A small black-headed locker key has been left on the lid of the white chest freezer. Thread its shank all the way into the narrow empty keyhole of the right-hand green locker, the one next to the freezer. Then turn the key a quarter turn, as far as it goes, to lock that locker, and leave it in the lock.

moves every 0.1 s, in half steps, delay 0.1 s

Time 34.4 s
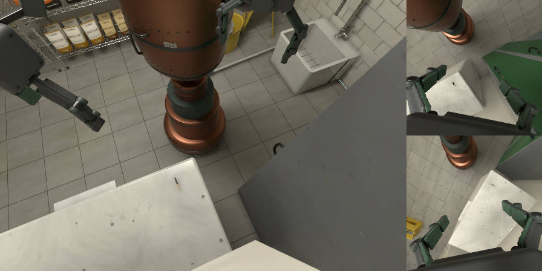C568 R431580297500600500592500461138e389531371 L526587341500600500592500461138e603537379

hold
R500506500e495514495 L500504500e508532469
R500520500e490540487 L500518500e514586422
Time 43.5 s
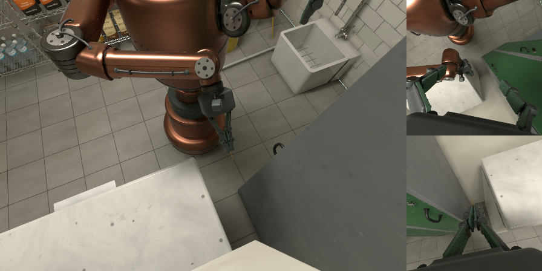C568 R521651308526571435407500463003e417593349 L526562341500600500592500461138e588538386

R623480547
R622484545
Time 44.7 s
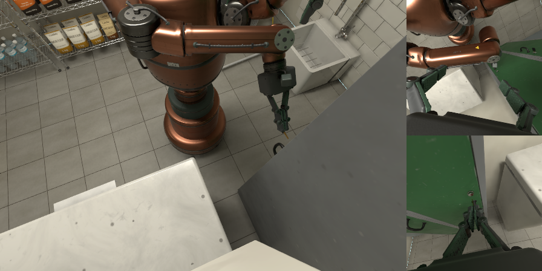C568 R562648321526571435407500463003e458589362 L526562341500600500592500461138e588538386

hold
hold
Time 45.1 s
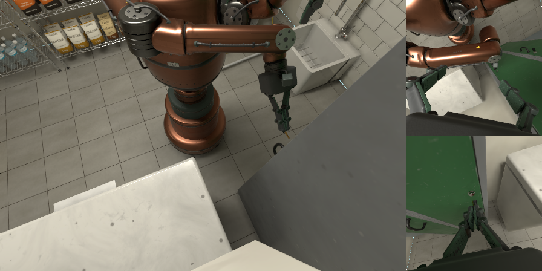C568 R562648321527571435407500463003e458589362 L526562341500600500592500461138e588538386

hold
hold
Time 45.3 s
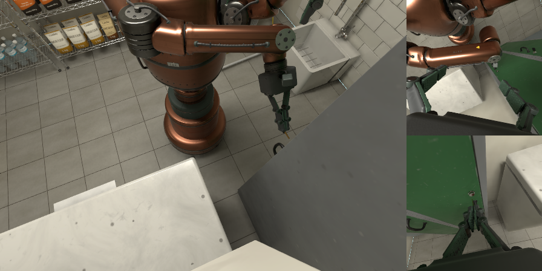C568 R562648321527571435407500463003e458589362 L526562341500600500592500461138e588538386

hold
R501502494
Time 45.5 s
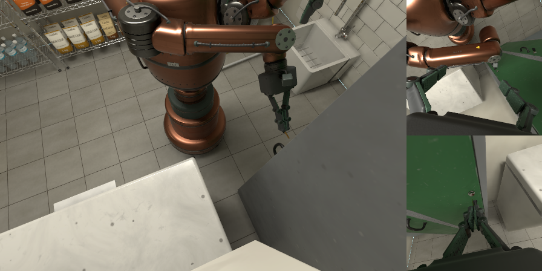C568 R562648321527571435407500463003e458589362 L526562341500600500592500461138e588538386

R502504488
R506504483e511494507
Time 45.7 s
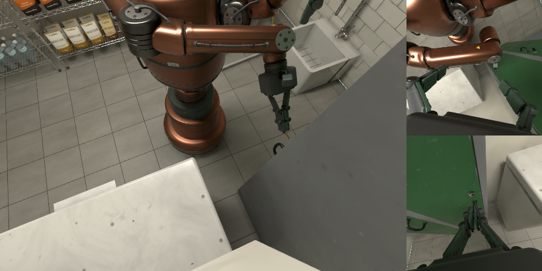C568 R562648320526571435407500463003e458590362 L526562341500600500592500461138e588538386

R506502481e507486505
R506500483e509484507
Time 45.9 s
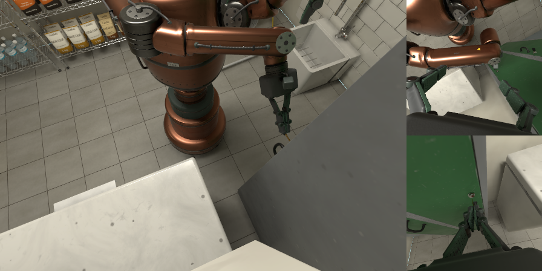C568 R563649319526571435407500463003e459589363 L526562341500600500592500461138e588539386

R504498485e509484505
R504500487e511482509
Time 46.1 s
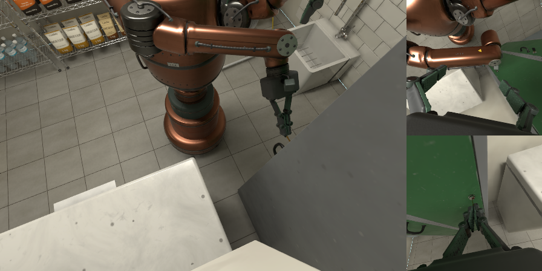C568 R563648317526571435407500463003e460587363 L526562341500600500592500461138e588538386

R504500485e513478510
R506498485e512476513
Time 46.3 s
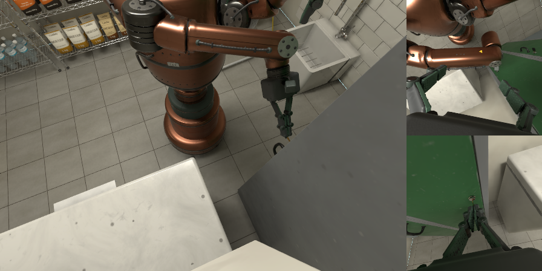C568 R564649316526571435407500463003e461585364 L526562341500600500592500461138e588538386

R504498485e511480511
R505498489e511482511
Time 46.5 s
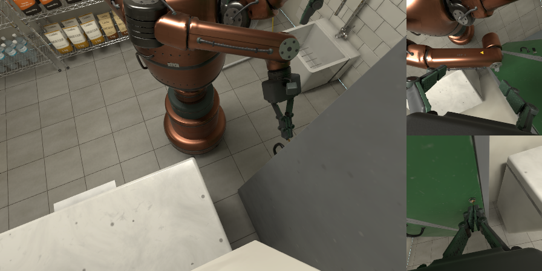C568 R565648315526571435407500463003e462584365 L526562341500600500592500461138e588538386

R503498490e511482511
R503498494e511486509
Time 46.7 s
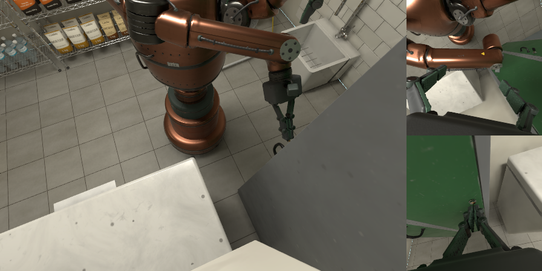C568 R565648314526571435407500463003e463582366 L526562341500600500592500461138e588538386

R501498494e507492505
Re502492504
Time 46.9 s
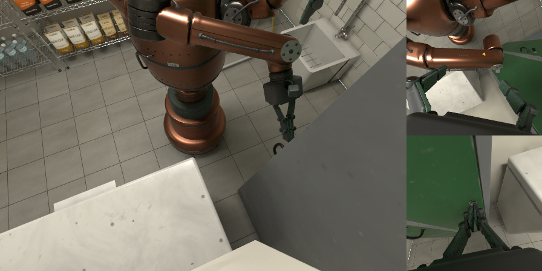C568 R565648313526571435407500463003e464581367 L526562341500600500592500461138e588538386

R500500498
hold
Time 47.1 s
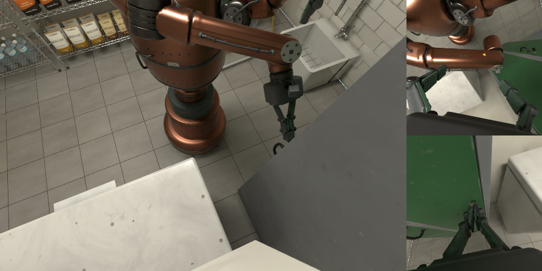C568 R565648313527571435407500463003e464580367 L526562341500600500592500461138e588538386

R500500496
Re507492505
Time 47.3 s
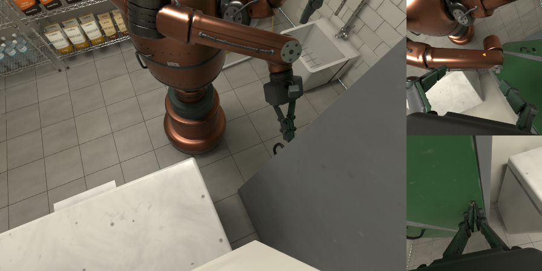C568 R565648313527571435407500463003e464580367 L526562341500600500592500461138e588538386

hold
hold
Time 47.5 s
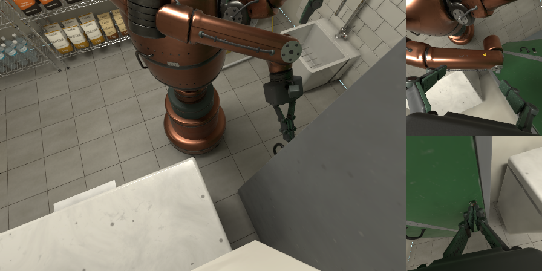C568 R565648313527571435407500463003e464579368 L526562341500600500592500461138e588538386

R501500496
hold
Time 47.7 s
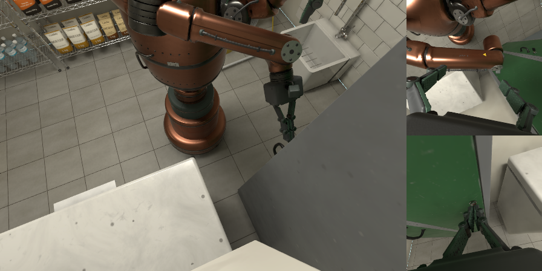C568 R565648313526571435407500463003e465579368 L526562341500600500592500461138e588538386

R501500496500500498500
R500500498501500492500
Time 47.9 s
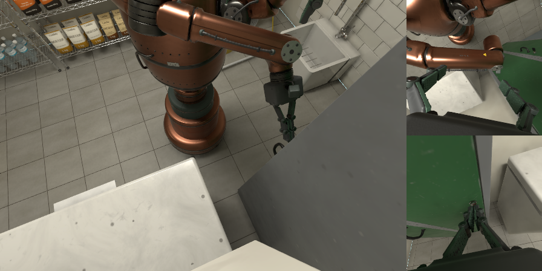C568 R565648313526571435407500463003e465579368 L526562341500600500592500461138e588538386

R500500498504500485500
R498500496511500472500
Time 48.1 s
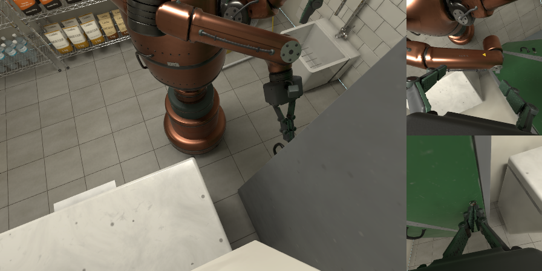C568 R565648313529571435407503462003e463579367 L526562341500600500592500461138e588538386

R496500497514500464500
R496500497517500458500
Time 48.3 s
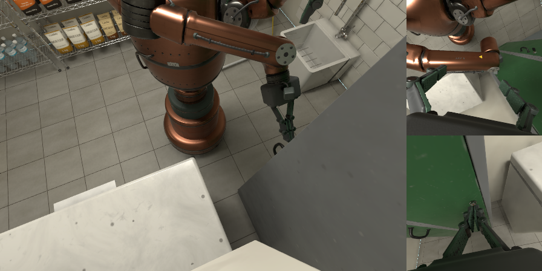C568 R565648313536570438408514462003e458579364 L526562341500600500592500461138e588538386

R496502497517502458500
R496502497517502458500
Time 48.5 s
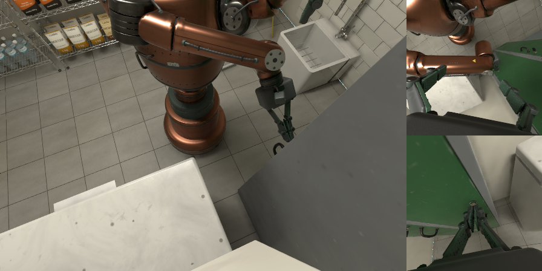C568 R564648313545568442411527463003e451581360 L526562341500600500592500461138e588538386

R496502497517502458500
R496504497519502457500
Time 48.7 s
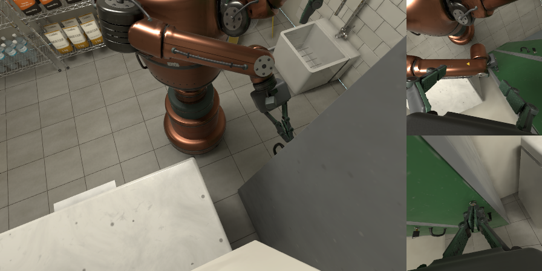C568 R564648312553565445415540465003e445583357 L526562341500600500592500461138e588538386

R496504497519502457500
R496504497519502457500
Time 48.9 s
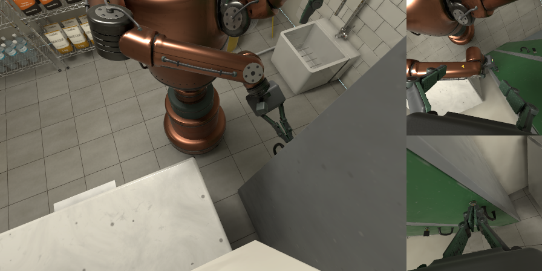C568 R564649312561560448421552467003e439587354 L526562341500600500592500461138e588538386

R498504498519502457500
R498506498519502457500
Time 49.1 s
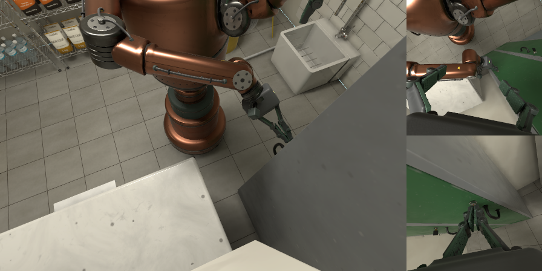C568 R563649312568554451428563470003e434592352 L526562341500600500592500461138e588538386

R498506498517502460500
R498506498517502460500
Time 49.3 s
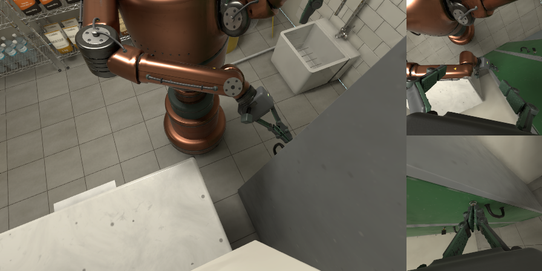C568 R563649312575548454437573474003e429599351 L526562341500600500592500461138e588538386

R498506498519502459500
R498506498519500457500
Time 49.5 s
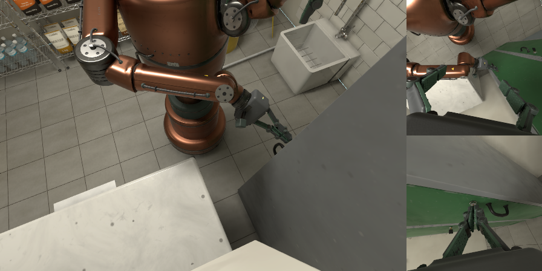C568 R563649312580541456446581478003e424607350 L526562341500600500592500461138e588538386

R498506498519500457500
R500506498519502457500
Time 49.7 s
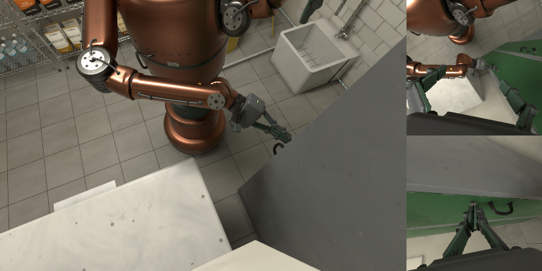C568 R562650312585532458458589482003e420617351 L526562341500600500592500461138e588538386

R500506498519502459500
R500506498519500459500
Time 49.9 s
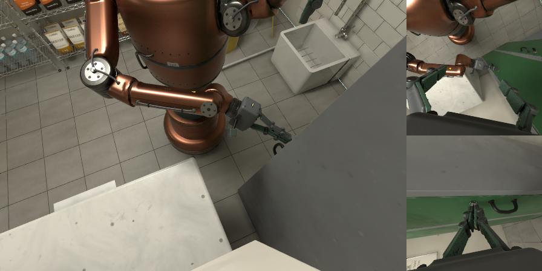C568 R562650312588523459469594487003e418628353 L526562341500600500592500461138e588538386

R502508498519500459500
R502508500519500457500 L500500500
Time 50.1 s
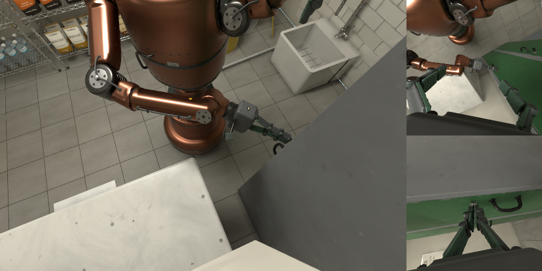C568 R562651312591514461481598492003e416636355 L526562341500600500592500461138e588538386

R502508500519500459500
R502506500518500464500
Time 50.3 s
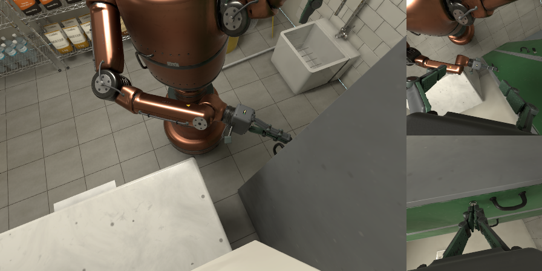C568 R562651312592504461494600497003e416645359 L526562341500600500592500461138e588538386

R502506500514500470500
R502504500511500476500
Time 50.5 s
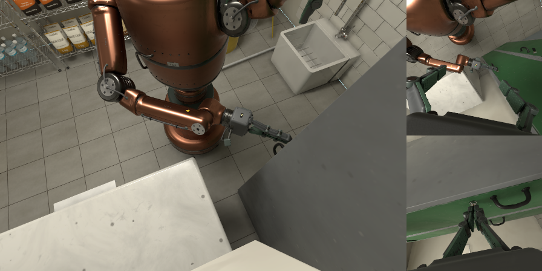C568 R562652312592496461504600501003e417651362 L526562341500600500592500461138e588538386

R502504500510500483500
hold
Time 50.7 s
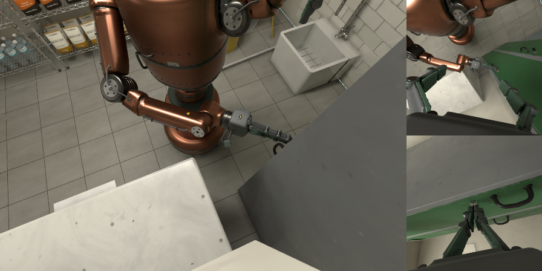C568 R562652312592492461509600502004e417653363 L526562341500600500592500461138e588538386

R502502500507502493500
hold
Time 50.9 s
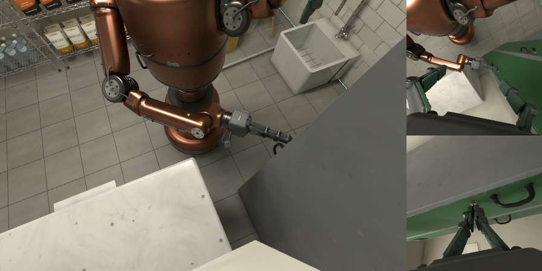C568 R562652312592491461511599503004e418654364 L526562341500600500592500461138e588538386

hold
R502502500504500498500
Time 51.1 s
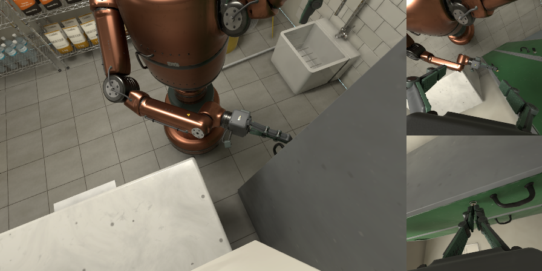C568 R562652312592491461511599503004e418654364 L526562341500600500592500461138e588538386

hold
hold
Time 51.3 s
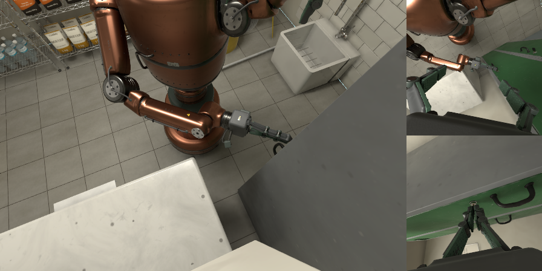C568 R562652312592491461511599503004e418654364 L526562341500600500592500461138e588538386

R502502500504500498516
hold
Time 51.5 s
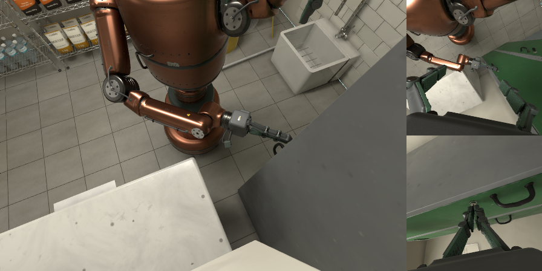C568 R562652312592491461511599504007e418654364 L526562341500600500592500461138e588538386

hold
hold
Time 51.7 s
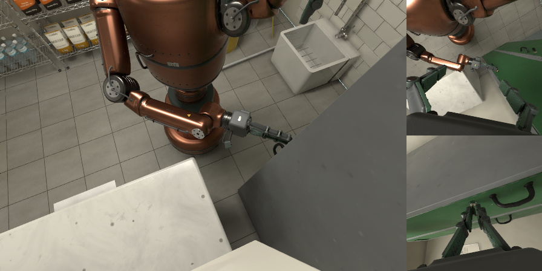C568 R562652312592491461512599504021e418654364 L526562341500600500592500461138e588538386

hold
hold
